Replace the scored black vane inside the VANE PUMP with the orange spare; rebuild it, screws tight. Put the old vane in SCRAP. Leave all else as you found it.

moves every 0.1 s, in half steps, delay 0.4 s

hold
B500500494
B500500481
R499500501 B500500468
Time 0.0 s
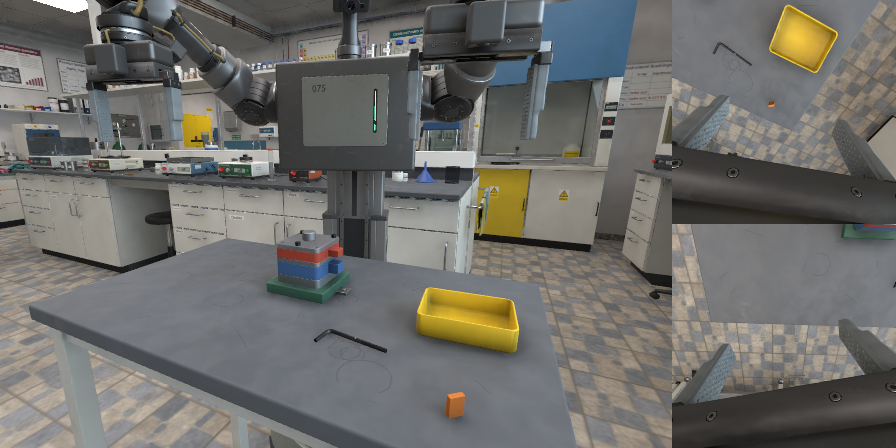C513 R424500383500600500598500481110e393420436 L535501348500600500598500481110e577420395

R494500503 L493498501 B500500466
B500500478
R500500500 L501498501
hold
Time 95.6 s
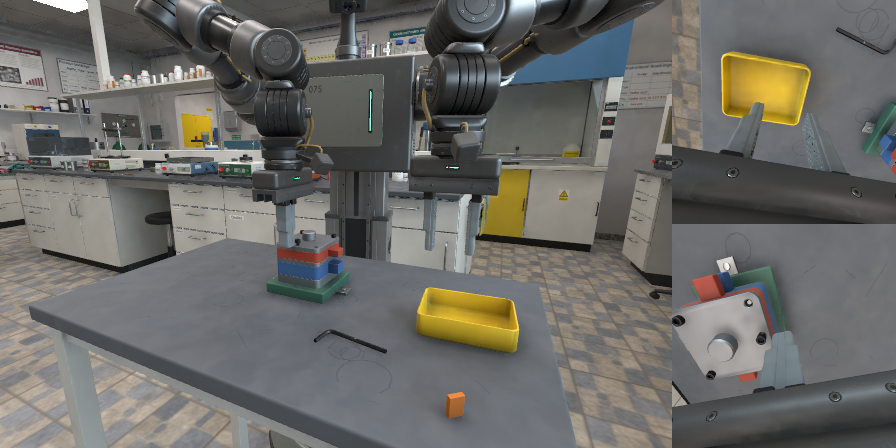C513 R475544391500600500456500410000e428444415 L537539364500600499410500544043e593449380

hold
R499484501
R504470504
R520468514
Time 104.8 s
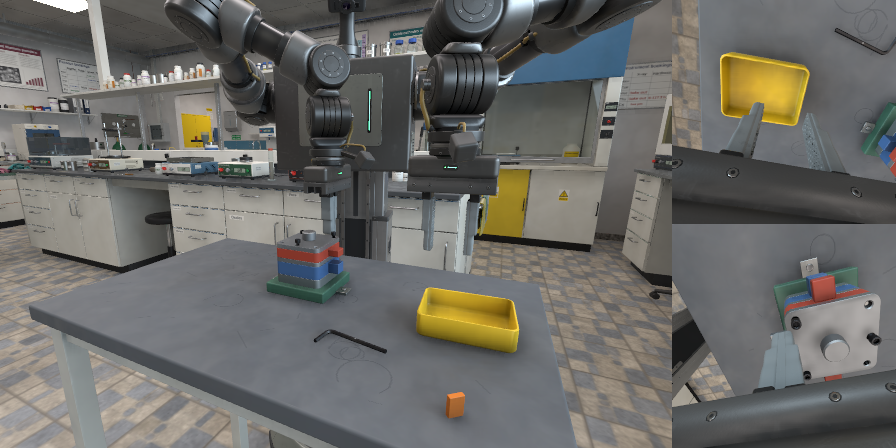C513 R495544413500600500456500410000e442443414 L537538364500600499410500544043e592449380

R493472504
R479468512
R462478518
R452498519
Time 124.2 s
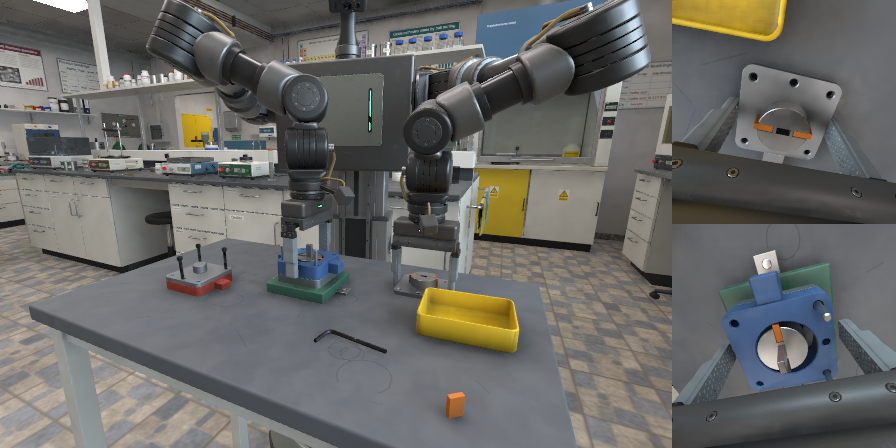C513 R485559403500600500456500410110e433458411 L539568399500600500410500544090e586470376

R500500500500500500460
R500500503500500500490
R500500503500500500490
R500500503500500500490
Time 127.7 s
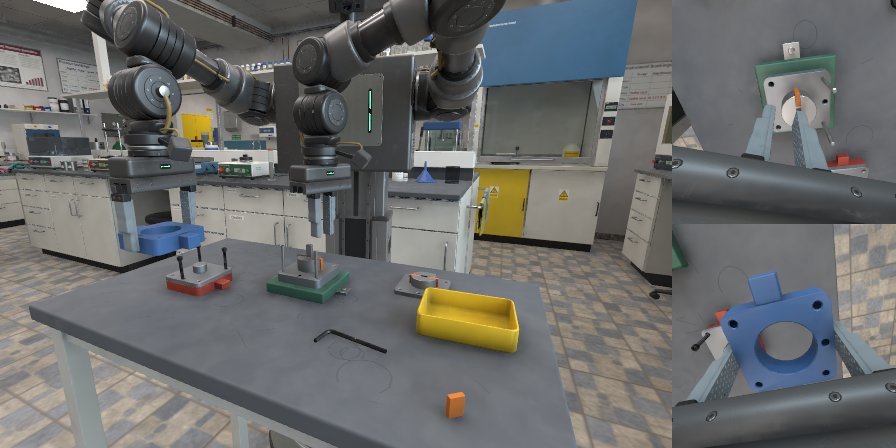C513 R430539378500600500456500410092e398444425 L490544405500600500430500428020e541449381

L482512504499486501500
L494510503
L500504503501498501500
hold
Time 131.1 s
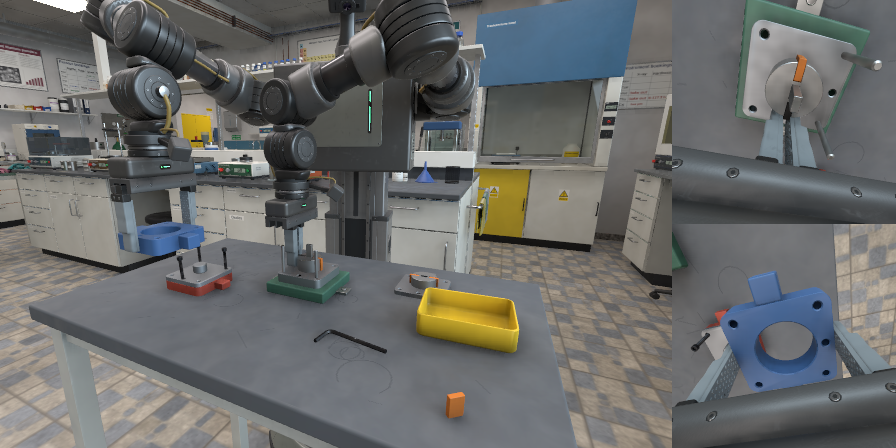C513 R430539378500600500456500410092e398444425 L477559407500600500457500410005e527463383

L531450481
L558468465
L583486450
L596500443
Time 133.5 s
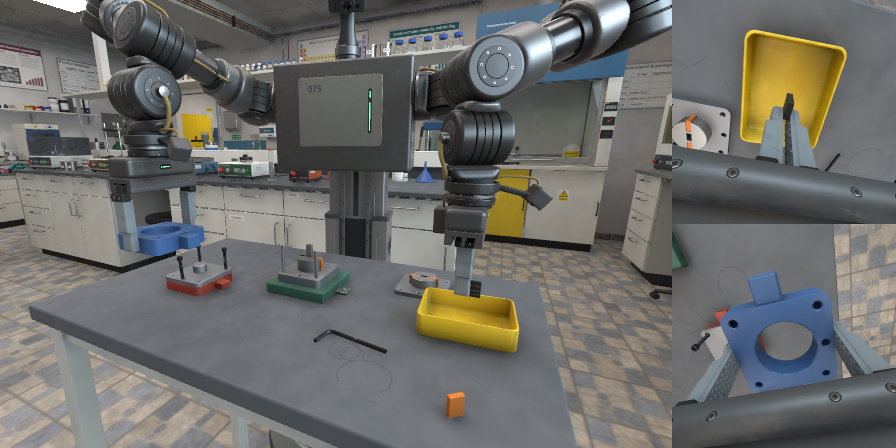C513 R430539378500600500456500410092e398444425 L544555365500600500457500410005e596458380

L501552501499500501500
L501542501
L501524501
hold
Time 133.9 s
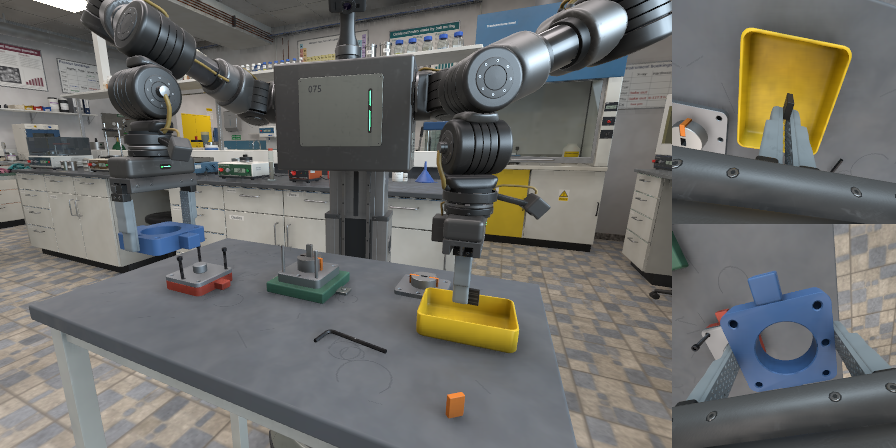C513 R430539378500600500456500410092e398444425 L544559365500600500456500410005e595460379

L501500504500500500515
hold
L501500501
hold
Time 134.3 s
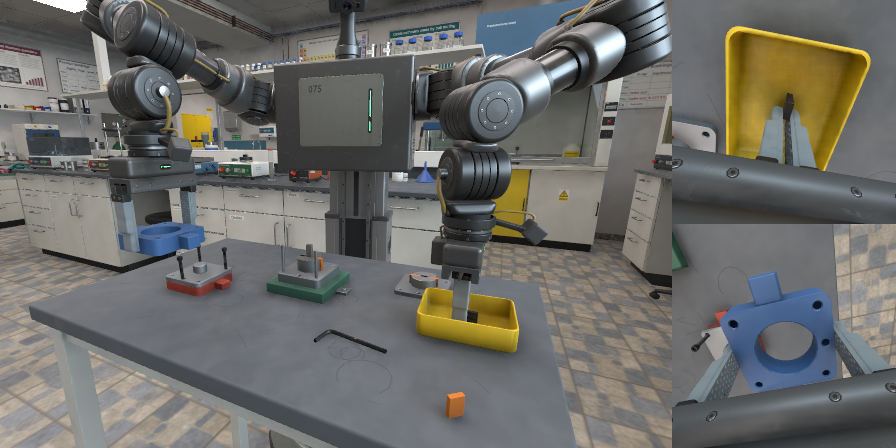C513 R430539378500600500456500410092e398444425 L544567365500600500456500410005e595466378

hold
hold
L500480503
L499462499500498500506
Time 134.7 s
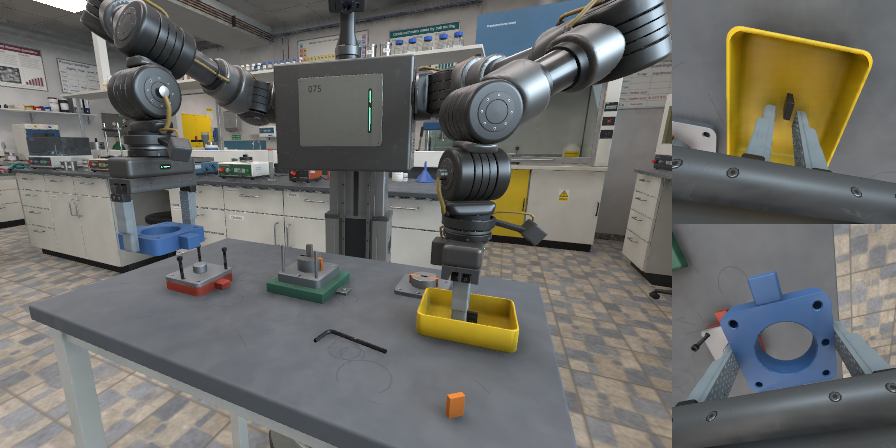C513 R430539378500600500456500410092e398444425 L544567365500600500456500410020e595466378

L493450484500492500500
L483454466500484500500e484468498
L470470435500472500500e453482489
L456488406500460500500e431498483
L446502390500452500500
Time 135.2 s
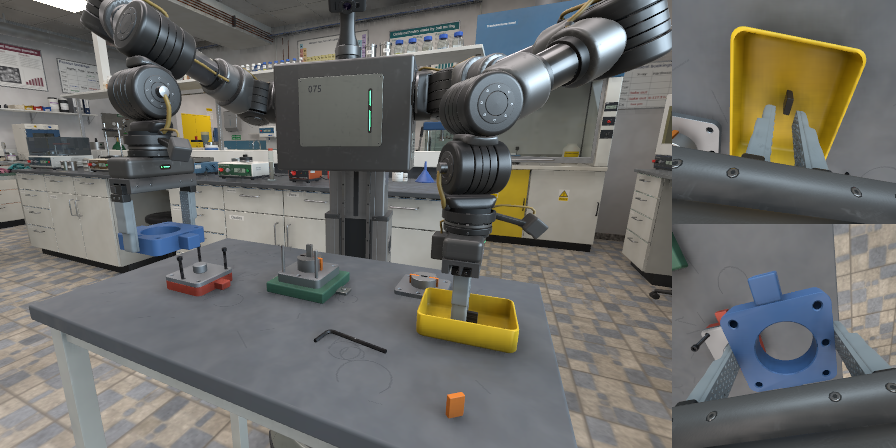C513 R430539378500600500456500410092e398444425 L544563365500600500457500410020e595464378

L444506385500448500500
L448506389499450499500
L453508400499454499500e374532494
L463506419497464500500e384530504
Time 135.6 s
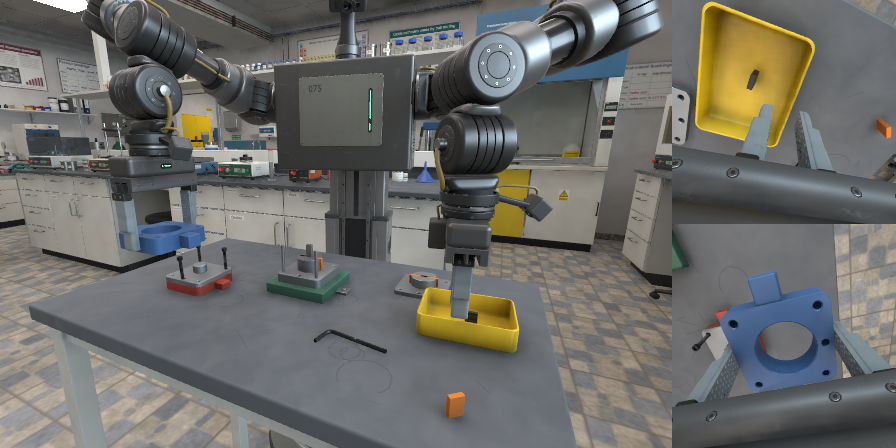C513 R430539378500600500456500410092e398443425 L538557352500600500474500403026e587460377

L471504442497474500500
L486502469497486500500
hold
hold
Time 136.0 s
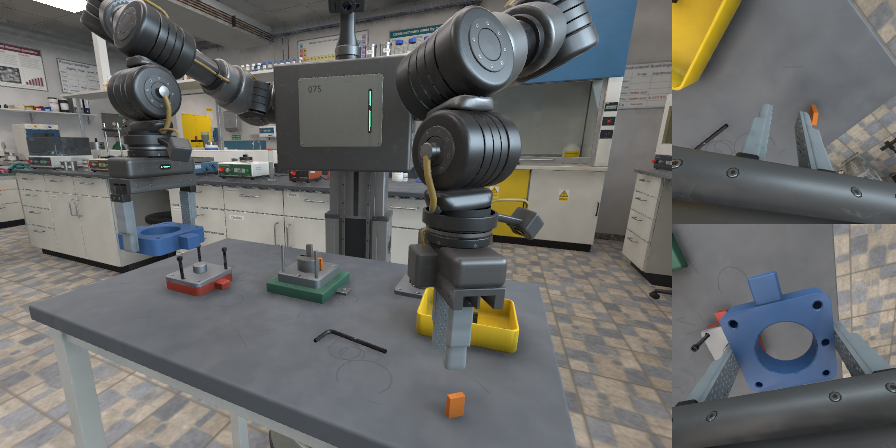C513 R430539378500600500456500410092e398444425 L528558332500600501506501400026e563467374

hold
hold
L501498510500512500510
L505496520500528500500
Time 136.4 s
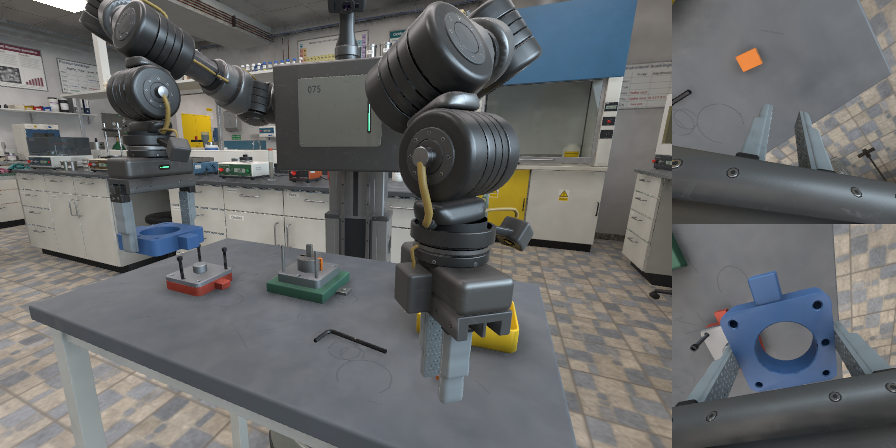C513 R430539378500600500456500410092e398444425 L523559321500600500522500402026e550471375

L515490538500556500500
L519486551500578500500
L520486561500588500500
L520488561500586500500
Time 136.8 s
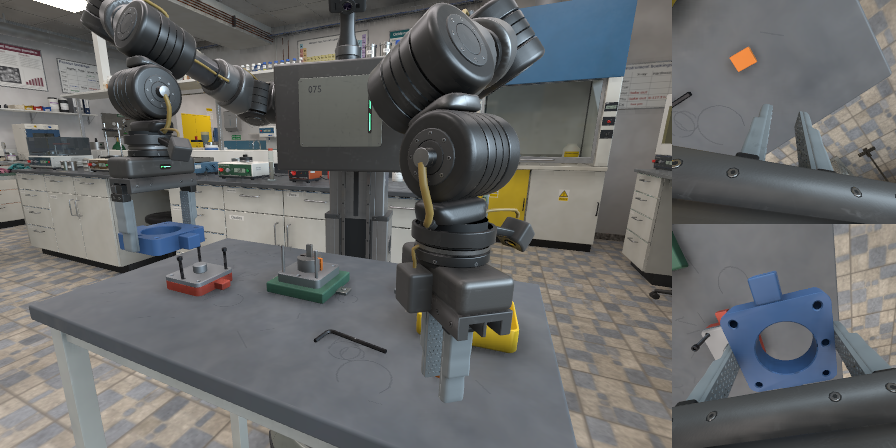C513 R430539378500600500456500410092e398444425 L523559322500600500519500402026e551470375

L515490547500568500500
L509494530501544501500
L504496516501520501500
L503498506
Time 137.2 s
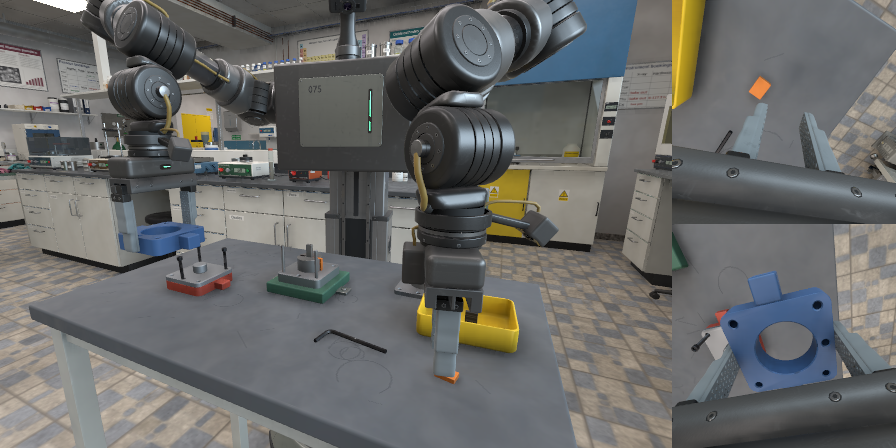C513 R430539378500600500456500410092e398444425 L526557331500600500470500405036e564463374

L501498501500500500500
hold
L500498503501500501496
L501502501508500511500
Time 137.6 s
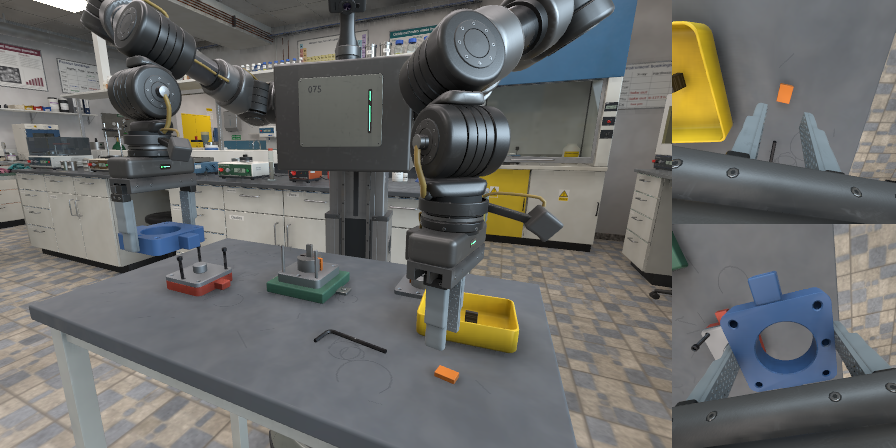C513 R430539378500600500456500410092e398444425 L529556338500600500438500421036e571458375

L504504499518500524500
L510510496536500546500
L511512494550500563500
L513512493551500564500
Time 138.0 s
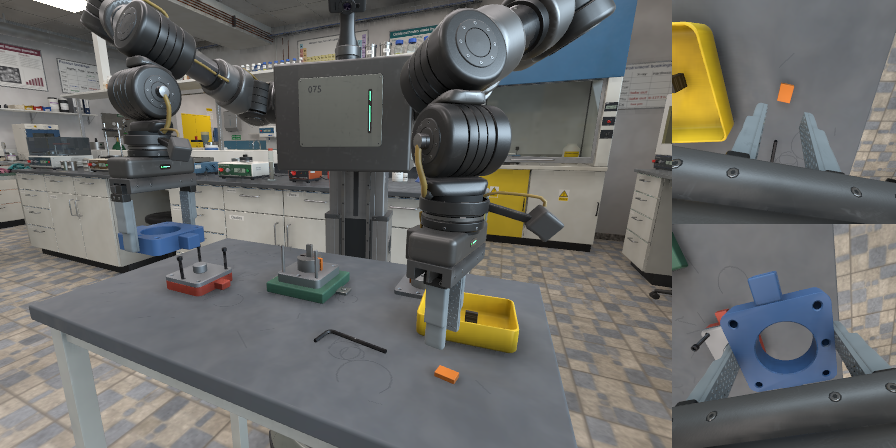C513 R430539378500600500456500410092e398444425 L528556338499600501438500421032e571458375

L509510494543502556500
L501514501529502539500
L497522506514500520500
L496524507504500507500
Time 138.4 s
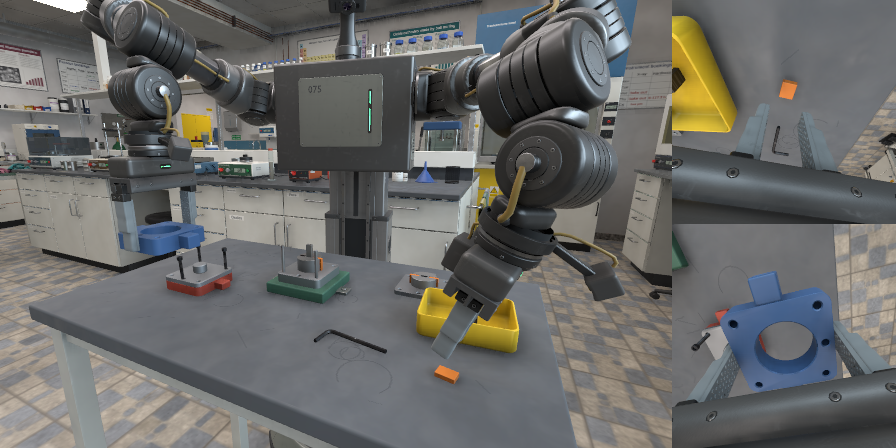C513 R430539378500600500456500410092e398444425 L530558337471593523438500421032e578467374

L497522506
L499520504
L499518504
L497510503
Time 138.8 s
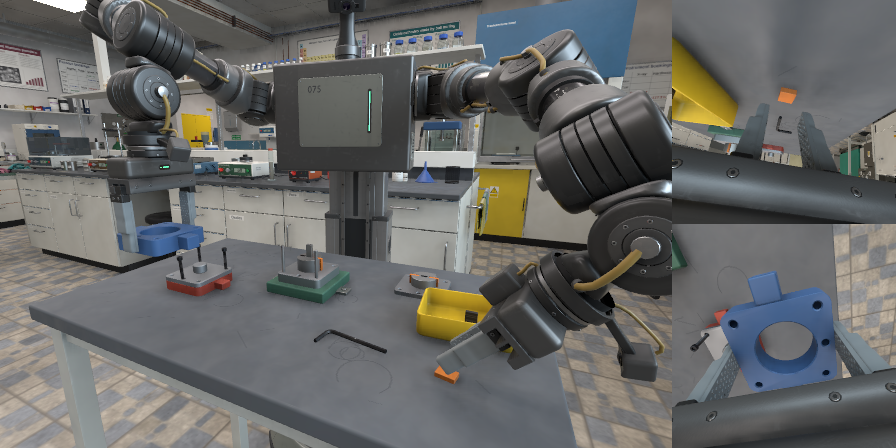C513 R430539378500600500456500410092e398444425 L530561336447574542437500422032e571482374

L500502503500500500468
hold
hold
L501500501
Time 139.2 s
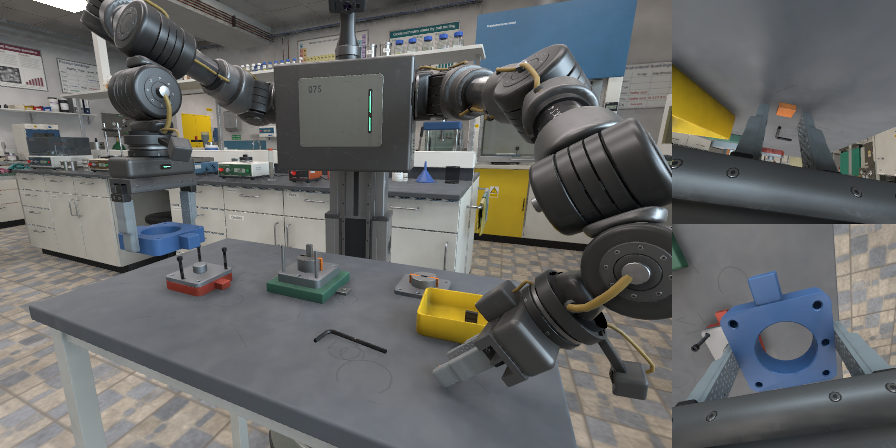C513 R430539378500600500456500410092e398444425 L530566337447573542437500422032e570486375

hold
hold
L500480503499500499500
L500464503494500494500
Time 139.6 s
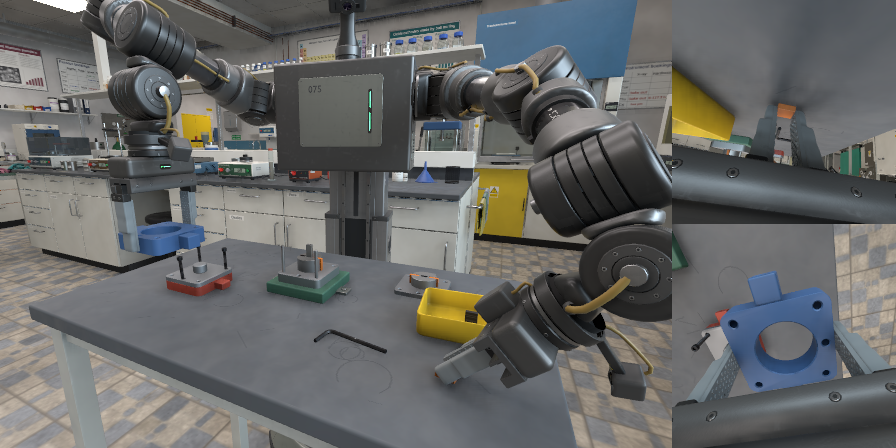C513 R430539378500600500456500410092e398444425 L530566337447573543437500422016e570486375

L500462503483502480500
L500476506469504463500
L500488506457506447500
L501496504447506437500
L501498501439508428500
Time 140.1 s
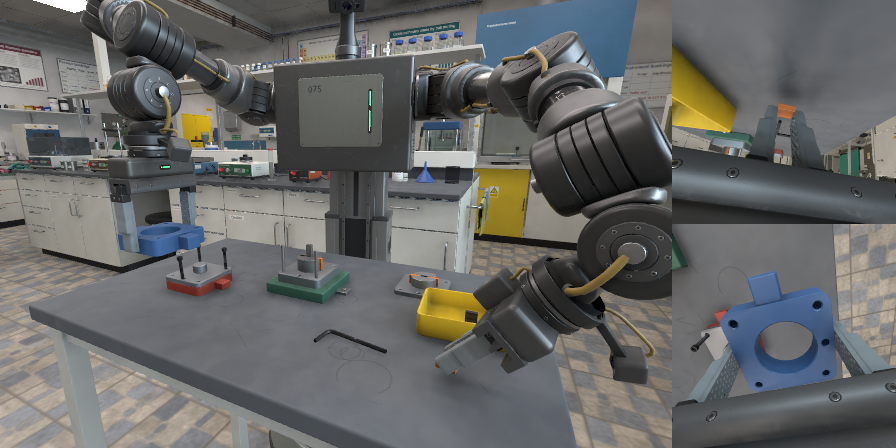C513 R430539378500600500456500410092e398444425 L530562337449576540438500422016e572482374

L503496500430508423500e414446500
L501490499426508418500
L500484500423510418500
L497490500433508431500e328522527
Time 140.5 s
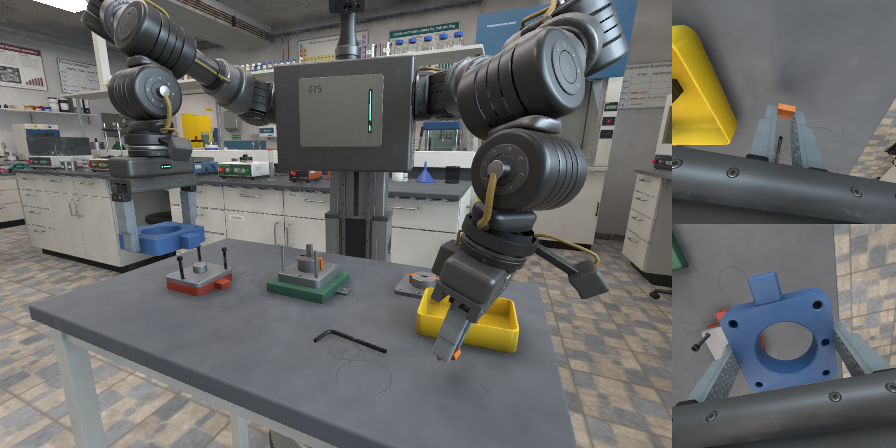C513 R430539378500600500456500410092e398444425 L530561338485598513435500424016e577468374

L496508501450506451500e350538535
L499524501468504470500e393542531
L503532500483502486500e443538519
L504530501
